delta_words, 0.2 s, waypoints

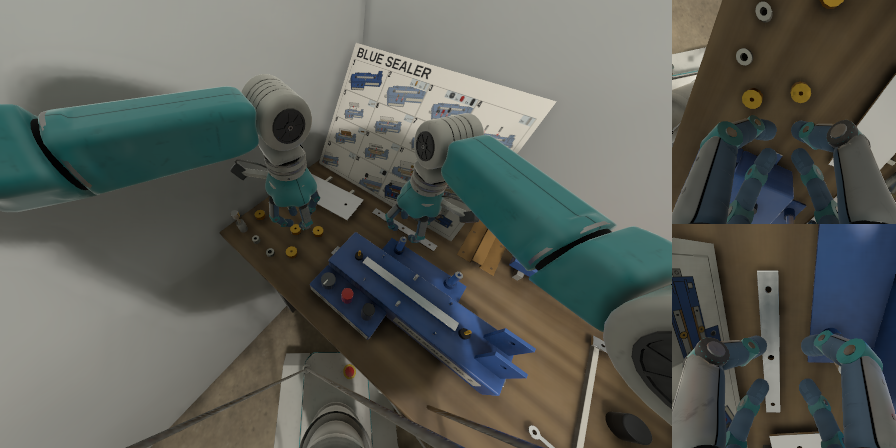R 161 410 283, 1 100 0, -100 1 -8, 43, tips 0 -28 123, 28 0 123, 0 28 123, -28 0 123. L -77 362 270, -1 100 0, -57 -1 82, 22, tips 0 18 123, 18 0 123, 0 -18 123, -19 0 123. Base. Head 0 55. Camera 453, 0 82 57, 100 0 0

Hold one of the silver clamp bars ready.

R right 1 down 11 away 17 tipnear 1 open 1t500500500i500500500m500500500r500500500 L right 0 open 1t500500500i500500500m500499500r500500500 B500500500
